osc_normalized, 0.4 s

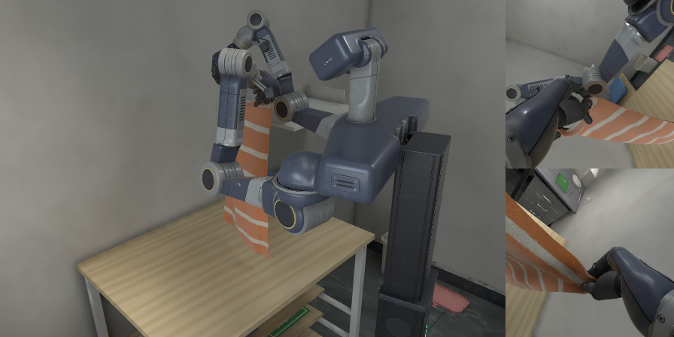R 612 -270 1429, 31 -17 -94, 48 88 0, 0, tips 17 38 125, 21 50 126, 5 48 126, -12 47 122, -28 49 109. L 371 -111 1417, 40 -37 -84, 31 91 -26, 0, tips 20 -68 115, 20 -78 125, 5 -37 119, -13 -58 121, -28 -60 110. Base. Camera -238 942 1735, 48 -78 -39, -86 -51 -3

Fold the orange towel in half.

[0.005, -0.010, -0.004, 0.000, 0.000, 0.000, 0.99, 0.000, 0.000, 0.000, 0.000, 0.000, 0.000, 0.000, 0.000, 0.000, 0.000, 0.000, 0.000, 0.000, 0.000, 0.000, 0.004, -0.011, -0.002, 0.000, 0.000, 0.000, 1.00, 0.000, 0.000, 0.000, 0.000, 0.000, 0.000, 0.000, 0.000, 0.000, 0.000, 0.000, 0.000, 0.000, 0.000, 0.000, -0.501, -0.468, 0.128]
